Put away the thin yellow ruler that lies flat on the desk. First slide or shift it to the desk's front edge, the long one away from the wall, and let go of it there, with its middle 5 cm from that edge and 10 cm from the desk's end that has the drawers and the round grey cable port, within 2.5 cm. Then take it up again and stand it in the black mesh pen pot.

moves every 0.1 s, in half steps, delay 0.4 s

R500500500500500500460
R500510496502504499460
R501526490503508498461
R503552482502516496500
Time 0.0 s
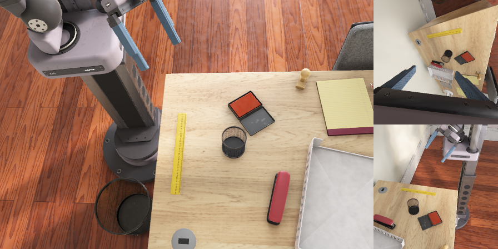C564 R466656373539574446549533580128e370570407

R504574475506524494500
R503590468508530493500
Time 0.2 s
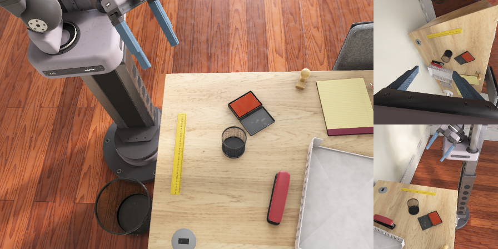C564 R466656373538575446550533580088e371569407

R501596465509532492500
R501596465508534491500
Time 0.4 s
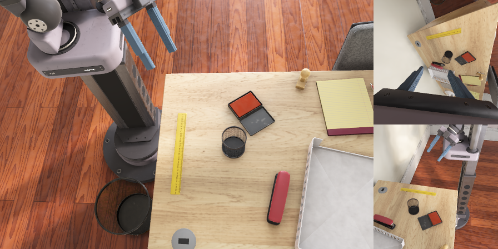C564 R467661371536575444555531577072e376569407

R502594467508534491500
R501590469508534491500
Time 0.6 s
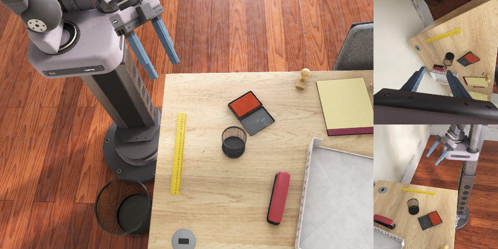C564 R467671368531576443564527571072e386568408

R499586470508536491500
R500582472510536490500
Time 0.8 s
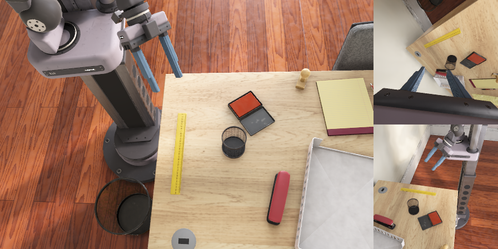C564 R467682364526577442574523563072e398570407

R498580473511534491500
R499576475509534492500
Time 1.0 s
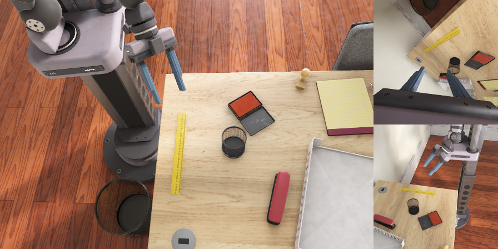C564 R467692360521578441582519554072e410573406

R498572476508534491500
R497568479508534491500
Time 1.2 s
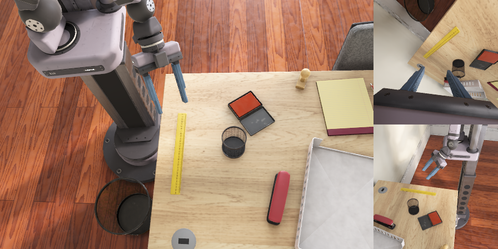C564 R467701357515580441589514542072e420578403

R498566480509534492500
R498564480509534492500
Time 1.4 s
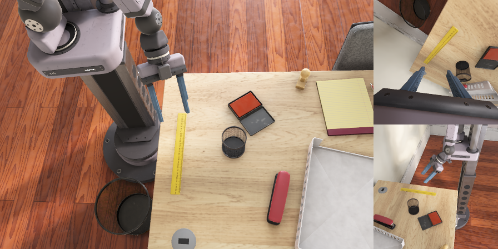C564 R467710354510581443595510531072e428583400

R496560481508534491500
R496550484508526493500
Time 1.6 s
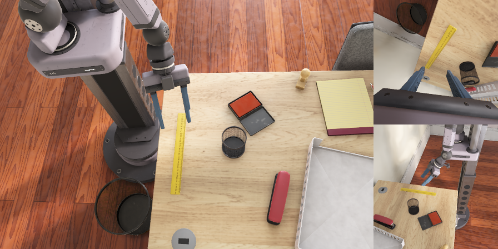C564 R466718352505583444598506518072e434588397

R499540487505512497500
R500526493502504499500
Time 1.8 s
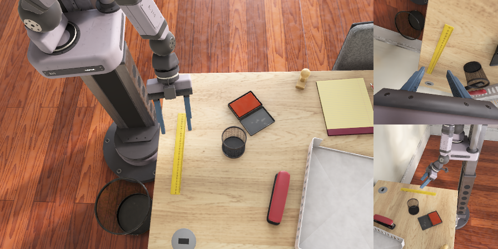C564 R466725350500585447600503505072e439594394

R501510497
hold
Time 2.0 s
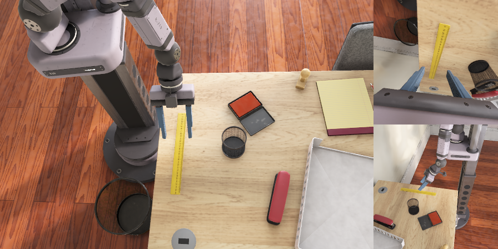C564 R466731348497586450600501494072e441598391

hold
R499502498500500500482
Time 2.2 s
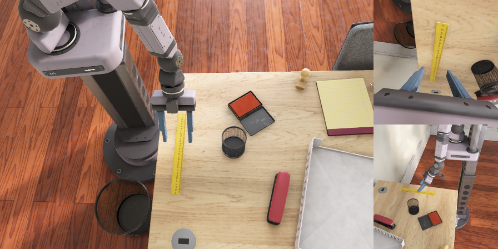C564 R466734347496587451600500492072e443601390

R497512490
R495524480
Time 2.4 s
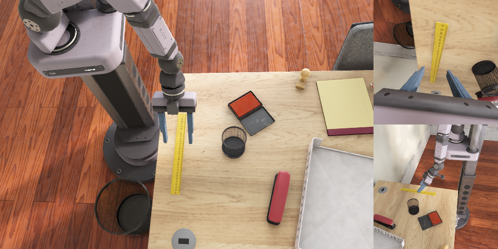C564 R466734347496587450600500492072e443601390

R496536472
R498544471
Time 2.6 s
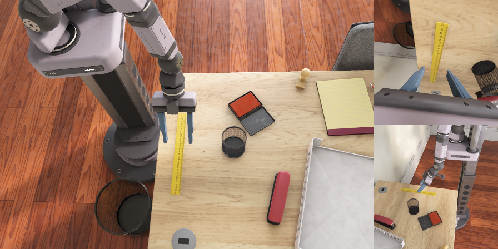C564 R466734347496587450600500492054e443601389

R496540481
R499530489
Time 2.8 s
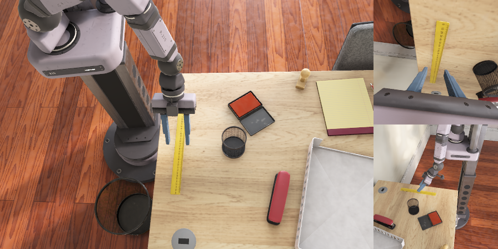C564 R465737344496587450600500492054e444603388

R500522496
R499520498
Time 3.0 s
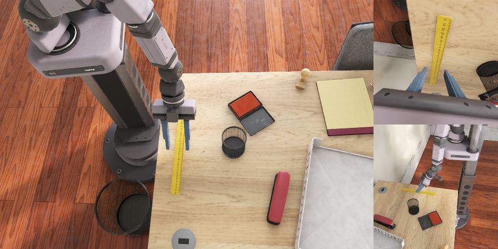C564 R465742341496587451600500492054e446607385

R499520498
hold
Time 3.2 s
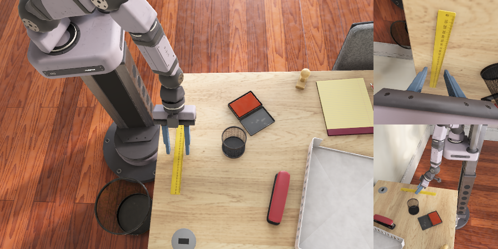C564 R465745340496587451600500492054e447610383

hold
R499512498502498499470
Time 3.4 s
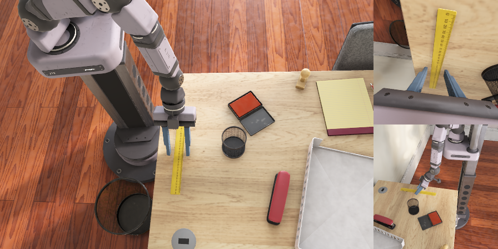C564 R465745340496586450600500492054e447611383

R499504498
R501502497
R502502499
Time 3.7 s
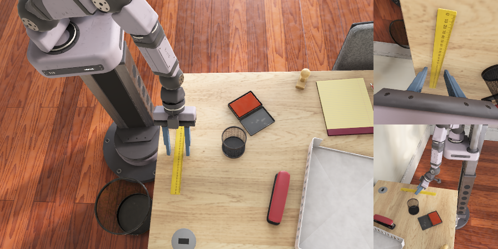C564 R465745340496586450600500492054e447611383

R502500512
R505498529
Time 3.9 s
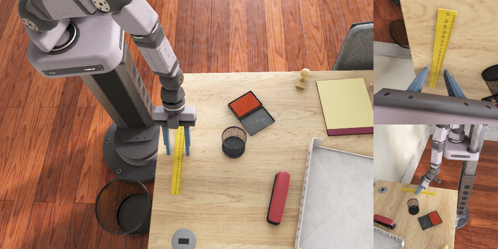C564 R464745340496586450600500493031e447611383

R508498555500502500504
R512498578
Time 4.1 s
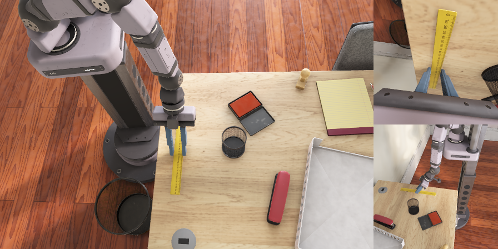C564 R464745340496587450600500493031e447611383

R513498596500502500500
R514498605
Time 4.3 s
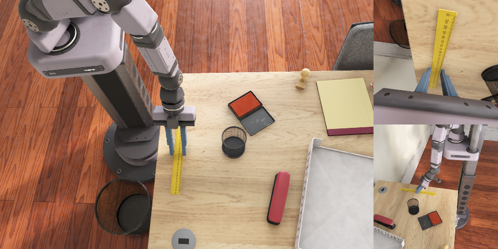C564 R465745342496587450600500493031e447610385

R515500607500502500500
R516502608503504501500
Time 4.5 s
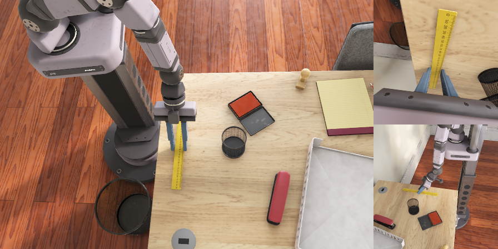C564 R466745348496587450600500492031e449610391

R516502608
R515502607501502502500
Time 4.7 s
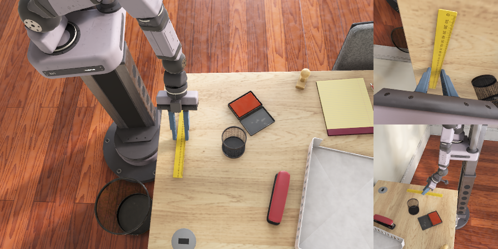C564 R467745359496586450600500491031e451610400

R513502603500502500500
R513502596502502499500
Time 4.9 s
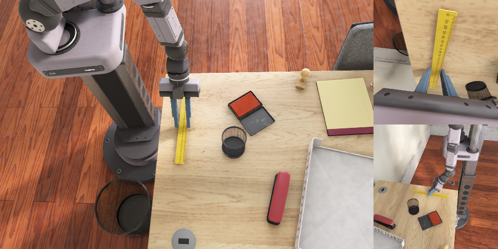C564 R469745371496586449600500491031e451610409

R510502575
R507500553
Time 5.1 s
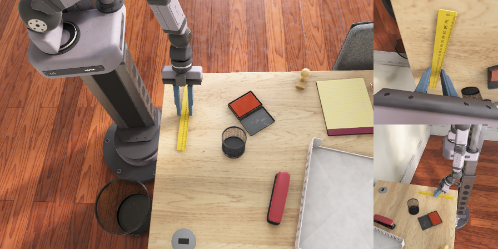C564 R471745383495586450599500490031e451611418

R507500533500502500500
R504500519500502500533
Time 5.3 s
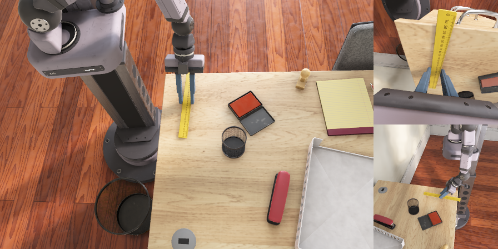C564 R472745394495586450599500489031e450612425

hold
hold
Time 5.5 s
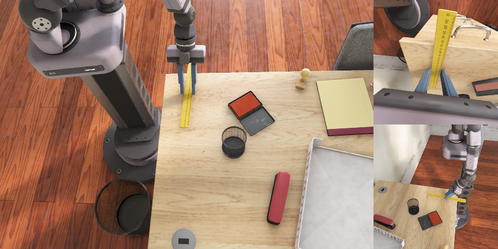C564 R473745402494587450599500489031e449613429

hold
hold
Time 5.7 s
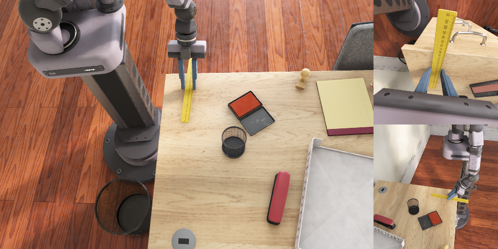C564 R474745405494586450599500488035e449614430

hold
R501486511507500500500
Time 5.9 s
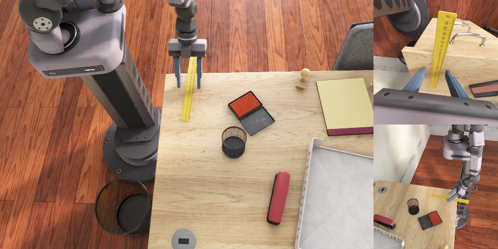C564 R474745406494587450599500488064e449614431

R502472524515500498500
R505466550526500497500
R509470573532500496500
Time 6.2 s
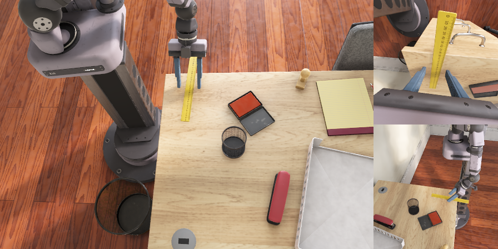C564 R474745406494587450599500488064e449614430

R512492585532500496500
R510522582529500498500
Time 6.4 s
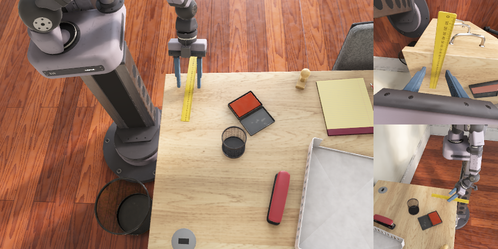C564 R474743407494588454599500488064e447609429

R508542558518500499500
R503548530
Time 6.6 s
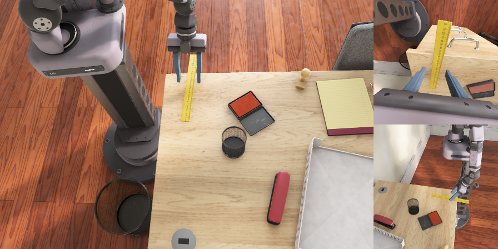C564 R475739414496593463599500488064e444604428

R501544511
R499538503
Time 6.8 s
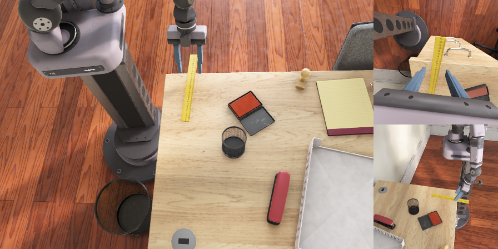C564 R476739423497596474599499488064e444604429

R499528498
R502518499
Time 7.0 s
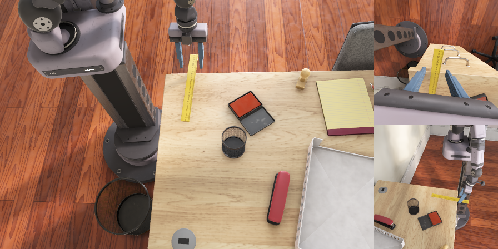C564 R477744428497598479599500488064e446608431

R502508499
hold
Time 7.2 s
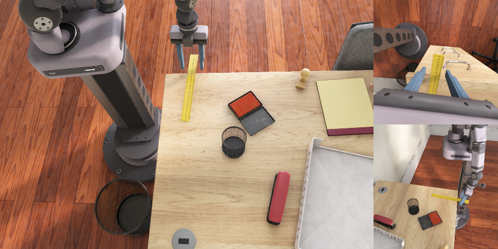C564 R477749429497598479599500488064e448612432

hold
R499500498500500500460
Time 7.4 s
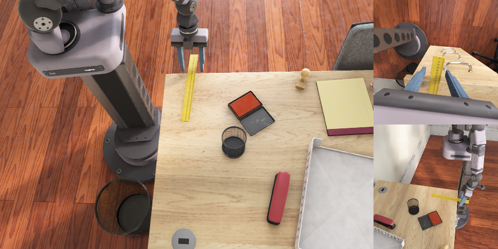C564 R477752429497598479599500488064e448613432

R500500500
hold
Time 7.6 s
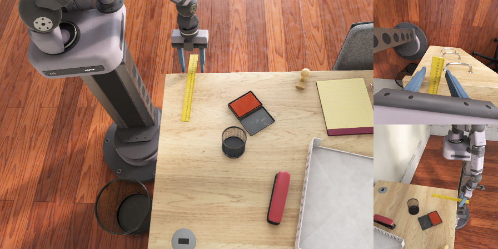C564 R477752429498598479599500488064e448614432

hold
hold
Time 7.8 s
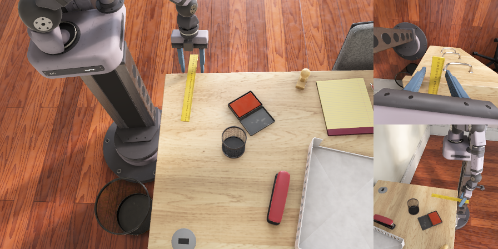C564 R477752429498598479599500488054e448614432

hold
R504482500502502496500
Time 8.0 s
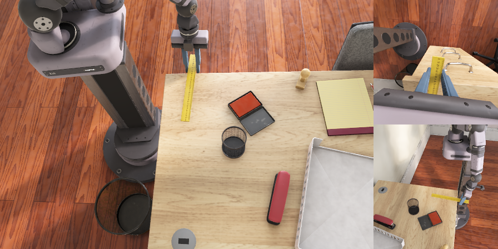C564 R477752429498598479599500488031e448614432

R512460498505506493500
R525434495507510489500
R534414495509514483500
R542404490511518480500
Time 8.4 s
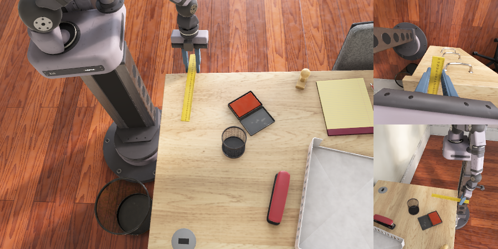C564 R477752429498598479599500488031e448612432

R547400485512520477500
R550402478511520475500
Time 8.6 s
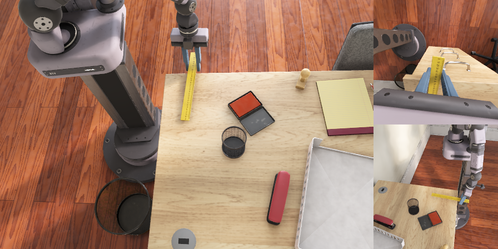C564 R479747428501598482599496485031e446606429

R551402476511522475500
R550406471513524474500
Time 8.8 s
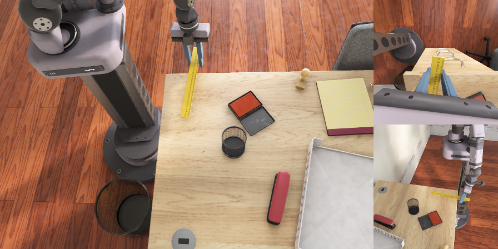C564 R483736428507599485597490479031e441598425

R550408467513524474500
R548412463513524474500
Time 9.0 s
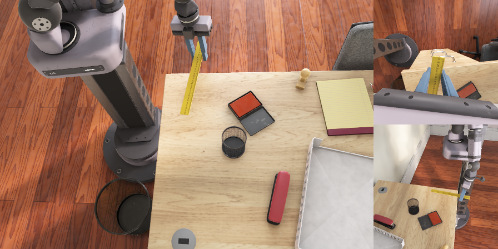C564 R488725426515598489594482470031e435590421

R549414461512524472500
R546418455512524472500
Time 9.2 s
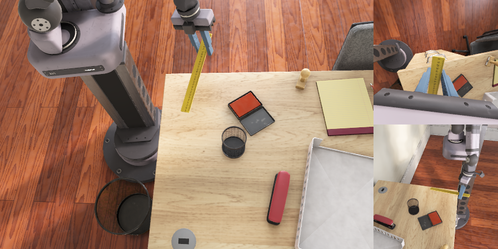C564 R494715423524597492589475461031e429584417

R546422451511524475500
R544424447511526475500
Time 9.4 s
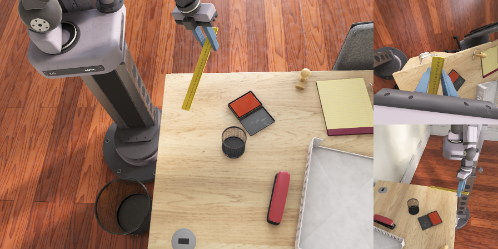C564 R499705419533594495582469452031e424580414

R543426446511526475500
R539430443513526474500
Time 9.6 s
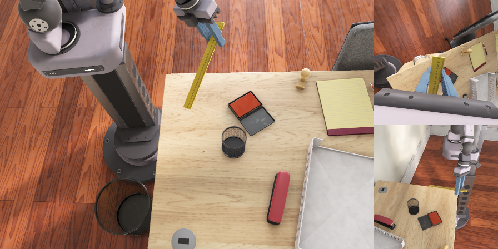C564 R504695415542591496574463443031e419577411

R536434438514526476500
R536438433512526477500
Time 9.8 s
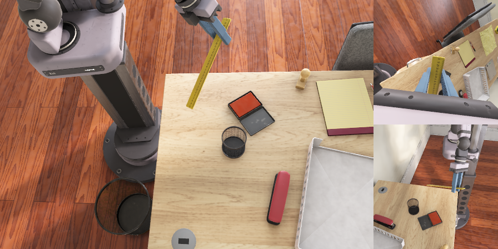C564 R509687409550587496564460435031e415575409

R534440430512528477500
R530444428514528476500
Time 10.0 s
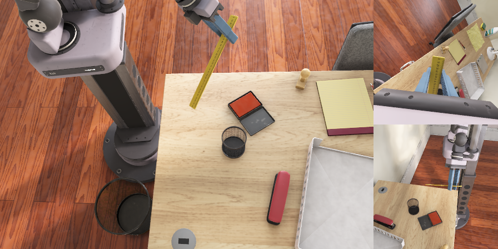C564 R514679403557582494553457427031e412574407

R528450424514528476500
R526456421512526477500
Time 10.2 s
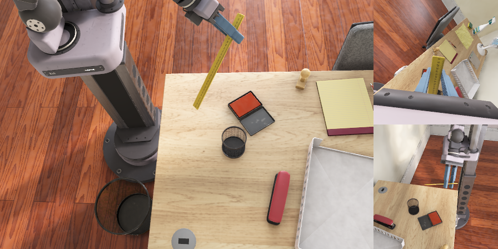C564 R518672396564577493542457420031e410573406

R523462420513526479500
R521468419515528478500
